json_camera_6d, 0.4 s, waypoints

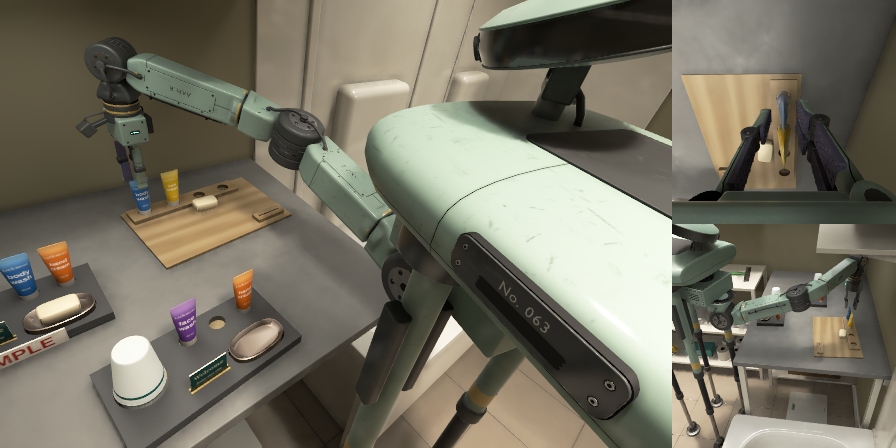R -445 -106 814, -14 80 59, -71 -49 51, 33. Base. Camera 1408, 14 -80 -58
{"arm": {"position": [-0.445, -0.106, 0.814], "rotation": [-0.695, 0.343, -0.632, -0.706, -0.494, 0.508], "gripper": 0.033}, "base": [0.000, 0.000, 0.000]}

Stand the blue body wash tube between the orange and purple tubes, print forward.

{"arm": {"position": [-0.449, -0.084, 0.830], "rotation": [-0.695, 0.342, -0.632, -0.705, -0.494, 0.508], "gripper": 0.033}, "base": [0.000, 0.000, 0.000]}
